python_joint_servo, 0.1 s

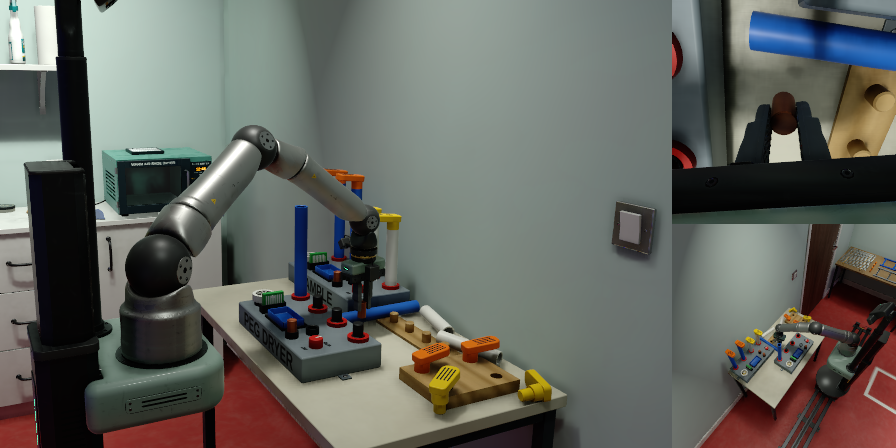R joints -42 57 -31 79 33 52 81, 609 245 73, 1 0 -100, 98 19 1, 21. Torso joints 517. Base. Camera -239 -1198 662, 46 86 -22, 89 -47 2
arm.servo_j([-0.732, 0.991, -0.538, 1.385, 0.573, 0.914, 1.419])
arm.gripper.move(0.021)
torso.move(0.517)
base.move(0.000, 0.000, 0.000)

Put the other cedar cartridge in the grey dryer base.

arm.servo_j([-0.720, 0.875, -0.553, 1.505, 0.534, 0.917, 1.280])
arm.gripper.move(0.017)
